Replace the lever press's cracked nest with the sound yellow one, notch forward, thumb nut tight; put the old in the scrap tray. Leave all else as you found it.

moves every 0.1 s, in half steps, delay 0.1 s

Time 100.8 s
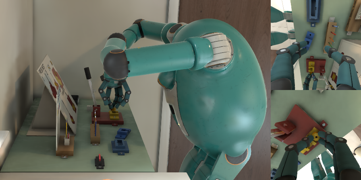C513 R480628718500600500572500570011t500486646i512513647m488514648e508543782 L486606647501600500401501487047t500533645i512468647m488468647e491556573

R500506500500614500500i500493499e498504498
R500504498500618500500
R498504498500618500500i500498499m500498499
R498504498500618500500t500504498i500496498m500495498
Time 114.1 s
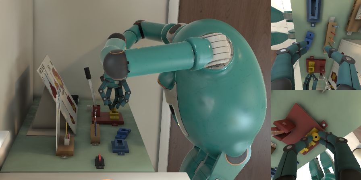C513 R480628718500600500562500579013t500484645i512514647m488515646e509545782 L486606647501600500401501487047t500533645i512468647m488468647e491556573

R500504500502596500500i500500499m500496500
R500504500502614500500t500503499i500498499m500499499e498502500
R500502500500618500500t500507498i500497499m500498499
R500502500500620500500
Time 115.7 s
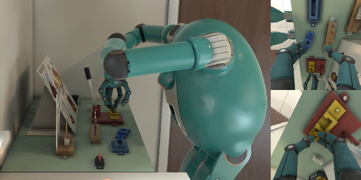C513 R480628718501600500418500442007t500488644i512512646m488513646e511550783 L486606647501600500401501487047t500533645i512468647m488468647e491556573

R498504502500618502500
R498504502500616500500e502502500
R498504500500618500500
R498504500502620500500
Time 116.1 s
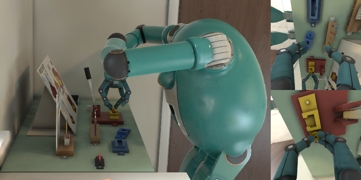C513 R480628718500600499404500527007t500488644i512511646m488513646e511551784 L486606647501600500401501487047t500533645i512468647m488468647e491555573

R500504500502618502500
R500504500500618502500
R500504500500618502500
R500504500500618500500e500508498
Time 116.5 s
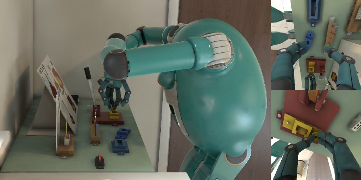C513 R480628718499600500459500591007t500488644i512512646m488513646e512553784 L486606647501600500401501487047t500533645i512468647m488468647e491556573

R500504500502612500500
R500504500502568500500
R500504500500526500500
hold
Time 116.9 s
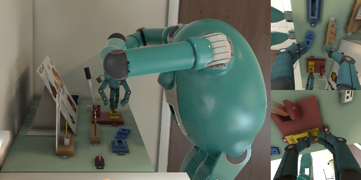C513 R480628718500600500511500599007t500488644i512512646m488513646e512554784 L486606647501600500401501487047t500533645i512468647m488468647e491556573

hold
R500498500500494500500
R500494500500480500500t500503498i500496498m500497498
R500494500500444500500t500497501i500502500m500502500
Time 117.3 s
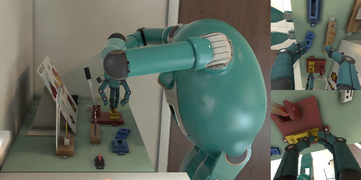C513 R480628718500600500505500600007t500488644i512511646m488513646e512553784 L486606647501600500401501487047t500533645i512468647m488468647e491556573

R500496500500408500500t500493502i500507501m500505501
R500498500500392500500t500492502m500506501
R500500500500388500500
R500500500500388500500
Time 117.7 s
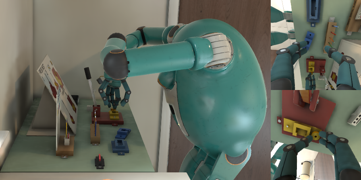C513 R480627718500600500435500576019t500481646i512517647m488518646e512552784 L486606647501600500401501487047t500533645i512468647m488468647e491556573

R500500500500388500500i500501500e496486498
R500500500498388498500
R500500500498388498500
R500502500500388500500
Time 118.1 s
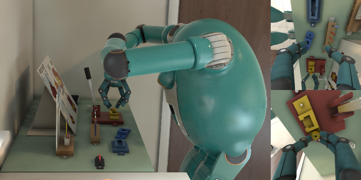C513 R480627718500600499400500502021t500480646i512518647m488518646e511550784 L486606647501600500401501487047t500533645i512468647m488468647e491556573

R500500500500386500500
R500500500500386500500
R500500500498386500500
R500500500498388500500
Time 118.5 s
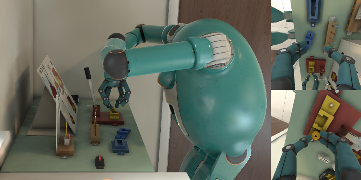C513 R480627718500600500433500426021t500480646i512518647m488518646e511549783 L486606647501600500401501487047t500533645i512468647m488468647e491556573

R500500500500388500500e494490497
R500500500500388500500
R500500500500388498500
R500500500500388500500
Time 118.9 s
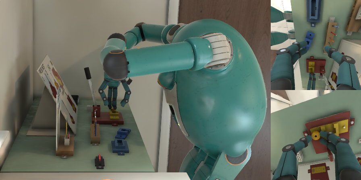C513 R480627718500600500512500401021t500480646i512518647m488518646e510547783 L486606647501600500401501487047t500533645i512468647m488468647e490556573

R500500500500388500500
R500500500500388500500
R500500500500388500500
R500500500500388500500
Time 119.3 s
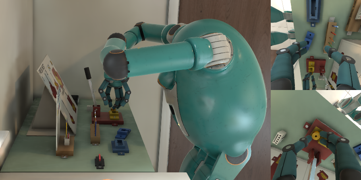C513 R480627718500600501582500443021t500480646i512518647m488518646e510547783 L486606647501600500401501487047t500533645i512468647m488468647e491556573

R500500500500388498500e496488498
R500500500498388498500
R498500500498388500500
R500502500500388500500
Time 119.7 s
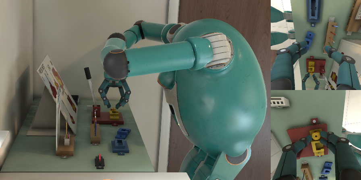C513 R480628718500600500597500524021t500480646i512518647m488518646e509545783 L486606647501600500401501487047t500533645i512468647m488468647e491556573

R500500500500394500500
R500500500500434500500
R500500500500476500500
hold
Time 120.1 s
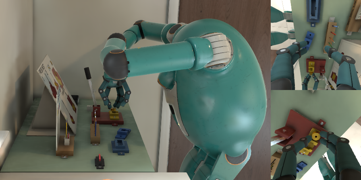C513 R480627718500600501573500568021t500480646i512518647m488518646e509545782 L486606647501600500401501487047t500533645i512468647m488468647e491556573

hold
R500502500500504500500t500505500i500495500m500496500
R500504500500506500500
R500506500500510500500t500505500i500494500m500495500
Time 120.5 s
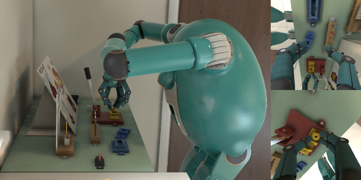C513 R480628718500600501574500567015t500484646i512515647m488516646e509545782 L486606647501600500401501487047t500533645i512468647m488468647e491556573

R500506500500522500500t500505500i500494500m500495500
R500504500500554500500t500505500i500494500m500495500
R502504500500586500500t500506500i500494500m500495500
R502504500500600500500t500507499i500493499m500494499
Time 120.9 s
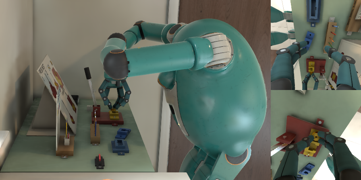C513 R480628718500600500594500534009t500487647i512512648m488513647e509546783 L486606647501600500401501487047t500533645i512468647m488468647e491556573

R500506500500604500500t500507499i500492499m500493499
R500506500500606500500t500504498i500495497m500496498e498506496
R500506498500606500500t500507497i500492496m500493497
R498506498500604500500t500511495i500489495m500490496
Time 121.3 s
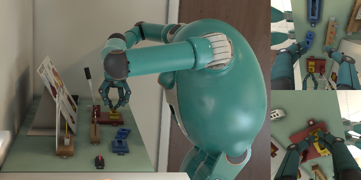C513 R480628718500600501591500458006t500490646i512512648m488513647e510546783 L486606647501600500401501487047t500533645i512468647m488468647e491556573

R498506498500606500500t500512495i500488495m500489496
R498506498500606500500
R498506498500606500500
R498506498500606500500e500502500
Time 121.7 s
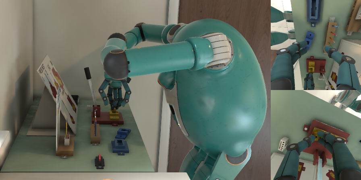C513 R480628718500600500534500406005t500490646i512511648m488513647e510548783 L487606647501600500401501487047t500533645i512468647m488468647e491556573

R498506498500606500500
R496506500500606500500
R496506500500604500500
R496506500500606502500
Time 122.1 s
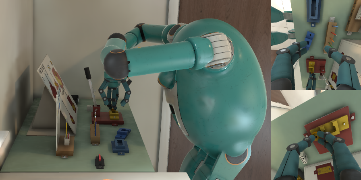C513 R480628718501600500458500409005t500489646i512511648m488512647e510549783 L487606647501600500401501487047t500533645i512468647m488468647e491556573

R496506500500606502500
R496506500500604500500
R496506500500606500500
R498506502500606502500
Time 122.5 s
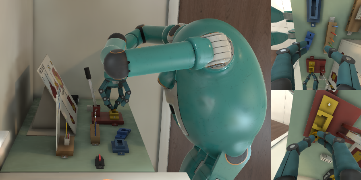C513 R480628718501600499406500466005t500489646i512511648m488512647e511551783 L486606647501600500401501487047t500533645i512468647m488468647e491556573

R498506502502606502500e502504504
R498506502502606500500
R500500500500474500500
R500502500498428500500
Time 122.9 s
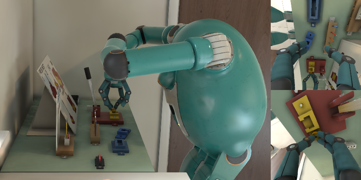C513 R480628718500600500400500509005t500489646i512511648m488512647e511551784 L486606647501600500401501487047t500533645i512468647m488468647e491556573

hold
hold
hold
R500504502500502500500t500511495i500490496m500491496
R498506502500504500500t500505496i500496497m500497497
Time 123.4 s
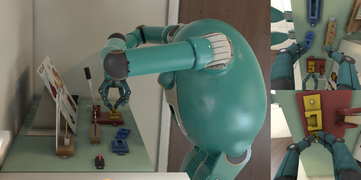C513 R480628718500600499400500493005t500489646i512511648m488512647e511551784 L486606647501600500401501487047t500533645i512468647m488468647e491556573

Rt500494499i500506499m500505499
Rt500489500i500511500m500510500
Rt500488501i500512500m500510501
R502504502t500488501i500507500
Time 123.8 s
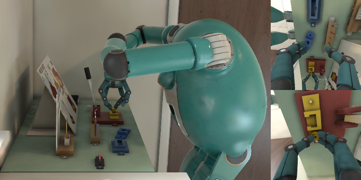C513 R480628718500600499400500494017t500484645i512517647m488518647e511551784 L486606647501600500401501487047t500533645i512468647m488468647e491556573

R502506500
R500506500t500499500
hold
R500502500t500502500
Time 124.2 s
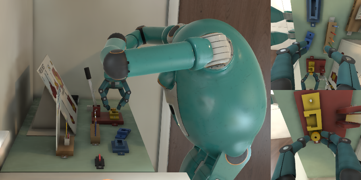C513 R480630718500600499400500494030t500475645i512522647m488522647e511552784 L486606647501600500401501487047t500533645i512468647m488468647e491556573

hold
hold
Rt500504500i500496500m500495500
Rt500505500i500495500m500494500
Rt500505500i500495500m500494499
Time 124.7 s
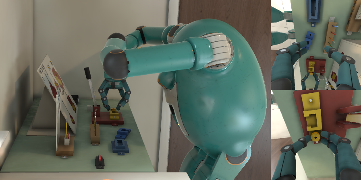C513 R480630718500600499400500494023t500479646i512519647m488519647e511552784 L486606647501600500401501487047t500533645i512468647m488468647e491556573

Rt500499500i500495500m500494500
Rt500499500i500495500m500494500
Ri500495500
Rt500502499i500499499m500498499
